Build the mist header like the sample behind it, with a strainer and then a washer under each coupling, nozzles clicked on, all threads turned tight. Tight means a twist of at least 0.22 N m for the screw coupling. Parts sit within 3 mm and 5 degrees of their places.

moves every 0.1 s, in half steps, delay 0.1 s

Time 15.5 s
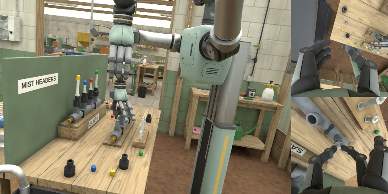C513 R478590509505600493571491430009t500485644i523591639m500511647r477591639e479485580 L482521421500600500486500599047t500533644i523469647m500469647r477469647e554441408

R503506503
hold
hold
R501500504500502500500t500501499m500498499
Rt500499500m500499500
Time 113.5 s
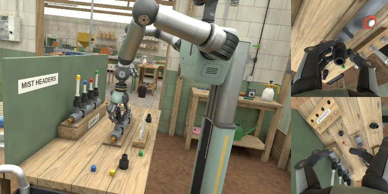C513 R470550622500600500586500449047t500467629i523603629m500531630r477603629e525466667 L476591508500600500582500557044t500530645i523478646m500469648r477478646e499467458

L503498497499420501500t500504499m500499499r500491500
L504498499499404501500t500501500m500502499r500496500
L503498500500398500500t500498500i500498500m500502500
L501500499500396500500m500502500
L501498499499396501500r500499500
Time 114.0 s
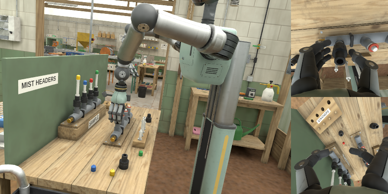C513 R470550622500600500586500449047t500467629i523603629m500531630r477603629e525466667 L476591507501600500509500600047t500533645i523470646m500468647r477470646e499474452

L503498500499396501500
L503498500500398500500
L503498500500396500500
L503498500499396501500e500524494
L504500499499396501500
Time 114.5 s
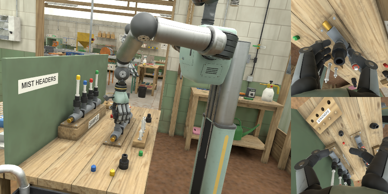C513 R470550622500600500586500449047t500467629i523603629m500531630r477603629e525466667 L476591508500600500422500563046t500533645i523469646m500469647r477469646e499482448

L501500499500396500500
L501498499500396500500
L503498500500396500500
L503498500500398500500e500518497
L501498499497398500500
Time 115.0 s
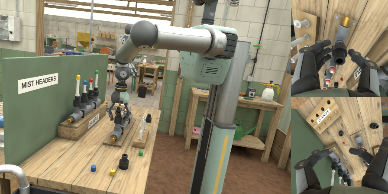C513 R470550622500600500586500449047t500467629i523603629m500531630r477603629e525466667 L476591508500600500404500471046t500533645i523469646m500469647r477469646e500489445

L501498501499396499500e500504503
L503498500500396500500e497500503
L501498499499396501500e499500504
Re494492497 L501498499500396500500e499498504
L501498499500396500500
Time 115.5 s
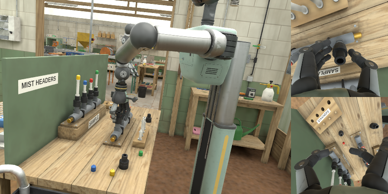C513 R470550622500600500586500449047t500467629i523603629m500531630r477603629e525466667 L476591508500600500471500404046t500533645i523469646m500469647r477469646e500489446

L503500497500396500500e499502501
L501498499500394500500e496496504
L501498499500396500500
L503498497500396500500e499498501
L500498497500396500500
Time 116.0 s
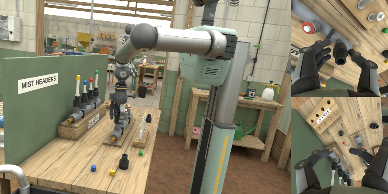C513 R470550622500600500586500449047t500467629i523603629m500531630r477603629e525467667 L476591508500600500563500422046t500533645i523469646m500469647r477469646e500490445

L501498499500396500500
L503500497499394499500e501524499
L501498499499420501500
L501498499499462501500
L503498497500490500500
